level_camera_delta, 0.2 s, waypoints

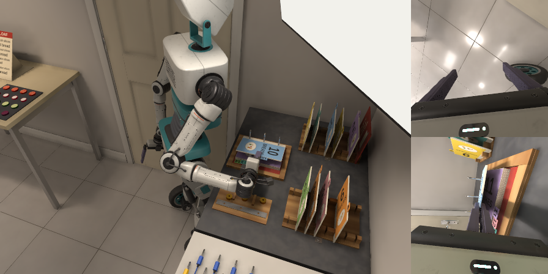R 221 975 967, 34 24 91, -8 97 -22, 4. L -373 1467 1413, -32 94 -11, 88 34 33, 128. Base. Camera 1860, -1 67 75, 100 2 0

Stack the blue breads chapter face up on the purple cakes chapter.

R500500500500500500535 L500500500 B500500500
